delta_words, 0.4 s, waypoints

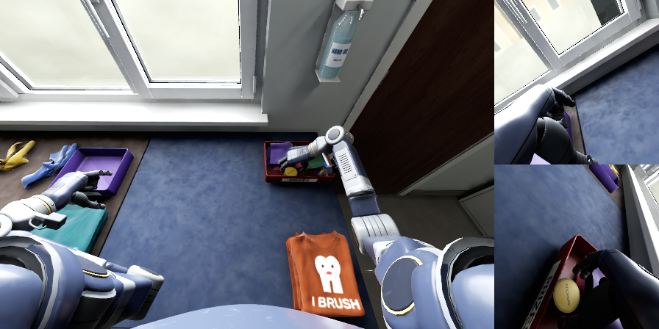R 195 636 429, 1 99 10, -100 0 7, 68, tips 15 5 124, 24 88 125, 6 88 126, -10 40 66, -22 39 59. L -442 492 256, 15 93 34, 0 34 -94, 60, tips 15 4 124, 15 -99 125, 6 -43 74, -10 -41 66, -22 -40 59. Base. Head 0 54. Camera 689, 0 81 58, 100 0 0

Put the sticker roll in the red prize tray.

R up 58 near 3 tipright 1 open 28t500483499i500514500m500518500r500500500l501501499 L left 1 tipaway 0 open 11t500508498i500493498m500500500l500500500 B500499500
